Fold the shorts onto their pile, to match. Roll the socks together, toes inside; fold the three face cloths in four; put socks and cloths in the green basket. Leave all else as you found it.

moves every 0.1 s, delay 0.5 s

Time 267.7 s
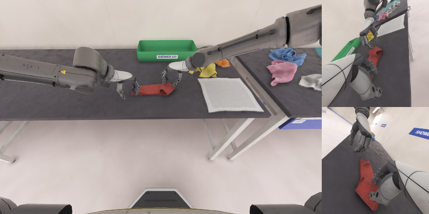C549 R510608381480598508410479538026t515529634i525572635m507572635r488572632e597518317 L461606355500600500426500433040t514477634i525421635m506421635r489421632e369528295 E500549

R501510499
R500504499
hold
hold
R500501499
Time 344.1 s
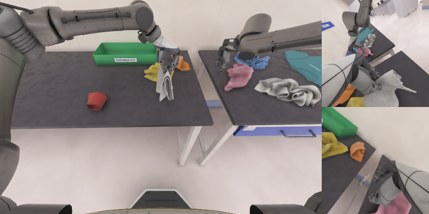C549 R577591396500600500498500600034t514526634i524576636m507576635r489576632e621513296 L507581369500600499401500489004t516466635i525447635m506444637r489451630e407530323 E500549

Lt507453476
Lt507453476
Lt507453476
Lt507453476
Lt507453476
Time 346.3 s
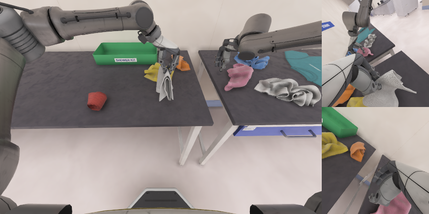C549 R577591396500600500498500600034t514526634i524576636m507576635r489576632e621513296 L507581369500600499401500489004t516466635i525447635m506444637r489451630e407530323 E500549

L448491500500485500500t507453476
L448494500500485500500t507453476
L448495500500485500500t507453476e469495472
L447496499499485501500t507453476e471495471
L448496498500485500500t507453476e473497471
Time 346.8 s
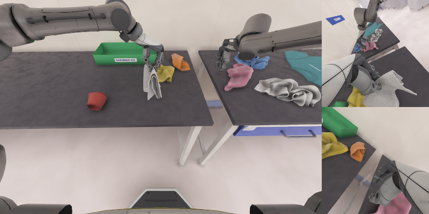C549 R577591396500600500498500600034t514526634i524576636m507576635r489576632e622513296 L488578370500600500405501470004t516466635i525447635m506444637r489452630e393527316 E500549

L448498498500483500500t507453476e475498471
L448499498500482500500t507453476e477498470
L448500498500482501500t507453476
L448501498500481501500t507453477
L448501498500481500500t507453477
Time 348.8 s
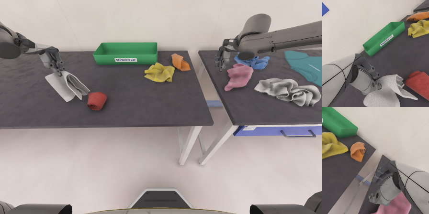C549 R577591396500600500498500600034t514526634i524576636m507576635r489576632e622513297 L382583368501600500496500400002t516465635i526448635m506445637r489453629e351525258 E500549

L501498499500499501500t507452475
Lt507452475
L501499499t507452475
Lt507452475
Lt507452475
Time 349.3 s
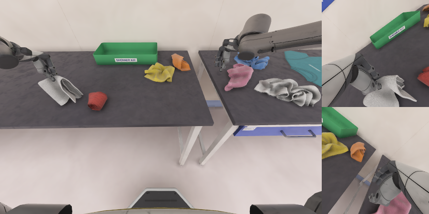C549 R577591396500600500498500600034t514526634i524576636m507576635r489576632e622513297 L371588368501600501508500400002t516465635i526448635m506445637r489454629e350527256 E500549

Lt507452475
L502498499t507452475
Lt507452475
Lt507452475
Lt507452475
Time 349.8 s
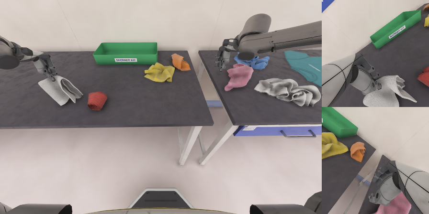C549 R577591396500600500498500600034t514526634i524576636m507576635r489576632e622513297 L371588368500600500509500400002t516465635i526448635m506445637r489454629e350527256 E500549

Lt507452475
Lt507452475
Lt507452475
Lt507452475
Lt507452475
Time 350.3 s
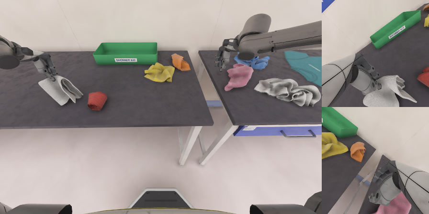C549 R577591396500600500498500600034t514526634i524576636m507576635r489576632e622513297 L371588368500600500509500400002t516465635i526448635m506445637r489454629e350527256 E500549

Lt507452475
Lt507452475
L501501502499500500500t507452475
L501506507497500499500t507452475
L501513513494500499500t507452475
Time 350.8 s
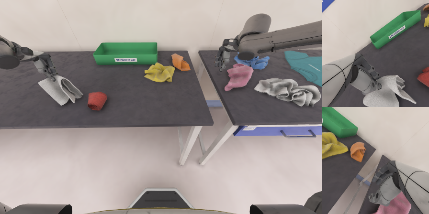C549 R577591396500600500498500600034t514526634i524576636m507576635r489576632e622513297 L371588368500600500509500400002t516465635i526448635m506445637r489454629e350527256 E500549

L500518518492500500500t507452475
L500521522492500500500t507452475e511507537
L500522522492500500500t507452475e513507538
L500521522493500500500t507452475
L499521523493500500500t507452475
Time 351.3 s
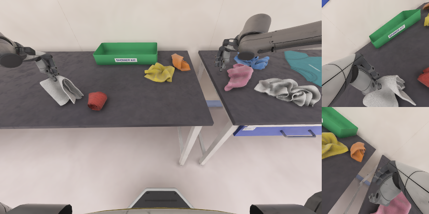C549 R577591396500600500498500600034t514526634i524576636m507576635r489576632e622513297 L372590370501600497508497400002t516465635i526448635m506445637r489454629e350527259 E500549

L498520523493500500500t507452475
L498520524492499500500t507452475
L498519525492499500500t507452475
L498518526491500500500t507452475
L498517525491500500500t507452475
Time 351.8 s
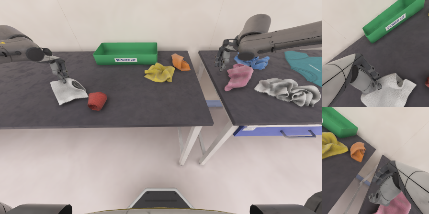C549 R577591396500600500498500600034t514526634i524576636m507576635r489576632e622513297 L371602381502598483507483402002t516466635i526448635m506445637r489454629e356531276 E500549

L499515523492500500500t507452475
L499512520493500501500t507452475
L500509515495500501500t507452475
L501506508497500501500t507452475
L500502502t507452475
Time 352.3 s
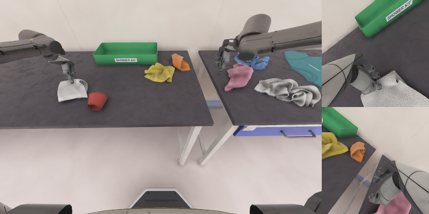C549 R577591396500600500498500600034t514526634i524576636m507576635r489576632e622513296 L370613393504594467507467406002t516466635i526449635m506446636r489454629e367540296 E500549

Lt507452475
Lt507452475
Lt507452475
Lt507452475
Lt507452475
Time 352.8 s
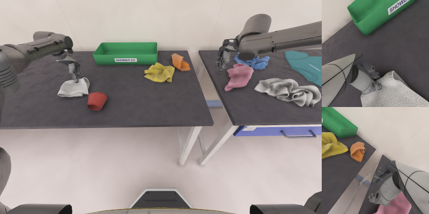C549 R577592396500600500498500600034t514526634i524576636m507576635r489576632e622513296 L369618401504591458507458410002t516466635i526449635m506446636r489454629e384549313 E500549

Lt507452475
Lt507452475
Lt507452475
Lt507452475
Lt507452475
Lt507452475m499516491
Lt505462483i495513493m500508494r499493501
L500498498499499500500t501487495i499493500m501490499r499484502
Lt498508499i499477501m499479499r499472504
L501498500t498514499i497472501m500482499r500473502
L500498501501500501500t497518500i497478498m499482499
L501497502502500501500t498510500i498490499m500492500
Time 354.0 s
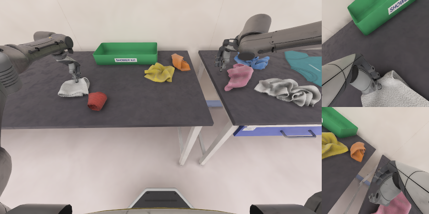C549 R577591396500600500498500600034t514526634i524576636m507576635r489576632e622513296 L369618402504591458507458409002t516466635i526449635m506446636r489454629e384549314 E500549

L500497502503500500500t500502500i499499499m500497500
L500497504503500500500
L500498505503500500500i501503500
L501497506504500501500m500501500
L501497507505500501500
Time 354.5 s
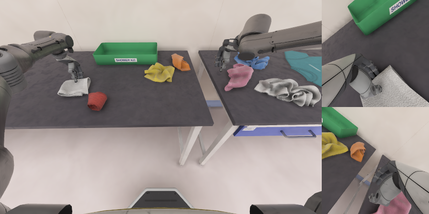C549 R577591396500600500498500600034t514526634i524576636m507576635r489576632e622513296 L369618402504591458508458410036t514475634i525421636m506424635r489423632e387550315 E500549

L500496507506500500500
L500495507506500500500
L499492506507500501500
L501486505508500501500e490491493
L501480503510500501500e484485488
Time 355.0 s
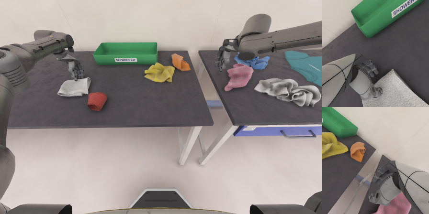C549 R577591396500600500498500600034t514526634i524576636m507576635r489576632e622513296 L368617406503593463508462408040t514478634i525421635m506421635r489421632e388550316 E500549

Re497501504 L501474500510500501500e481483484
L500472497509500500500e481485483
L501479498507500499500
hold
L501499499
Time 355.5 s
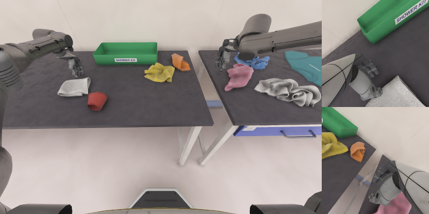C549 R577591396500600500498500600034t514526634i524576636m507576635r489576632e622513296 L368614411502596473508473404040t514478634i525422635m506421635r489421632e384548313 E500549

hold
L500498498
B506500500
B516501501
B529502502
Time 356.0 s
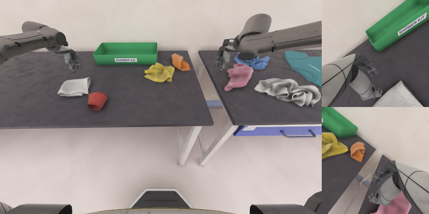C549 R577591396500600500498500600034t514526634i524576636m507576635r489576632e622513296 L368604412502599486509486401040t514478634i525422635m506421635r489421632e376541306 E500549

B538503502
B542504503
B542504503
B536503502
B527502501
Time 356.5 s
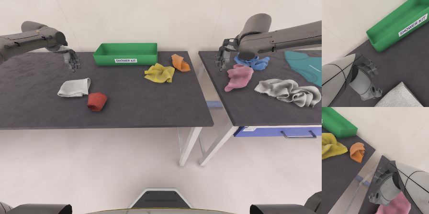C549 R577590396500600500498499600034t514526634i524576636m507576635r489576632e622513298 L368603413502599487509487401040t514478634i525422635m506421635r489421632e376541307 E500549

B515501501
hold
hold
hold
hold
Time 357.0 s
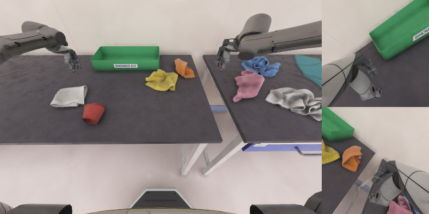C549 R577591395500600500498500600034t514526634i524576636m507576635r489576632e622512295 L368605412502599486509486401040t514478634i525422635m506421635r489421632e376540305 E500549

hold
hold
hold
hold
hold
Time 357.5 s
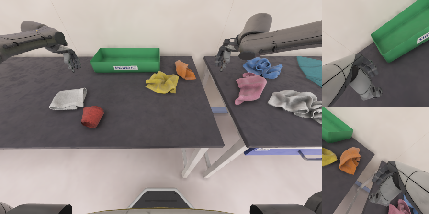C549 R577591396500600500498500600034t514526634i524576636m507576635r489576632e622513296 L368604412502599486509486401040t514478634i525422635m506421635r489421632e375540306 E500549

hold
R499500497t500501500i500498500m500498500r500498500 L510497493501504500500t500499500m500502500r500503500
R498500493500499500500t500503499i500497499m500499500 L521495485502509500500t501496500i500503500m500505500r500505500
R497499489500498500500t501512497i500493498m500497499 L531492478503514499500
R497499488500498500500t500501500i500499500m500499500 L537491474504516499500t501496500i500503500
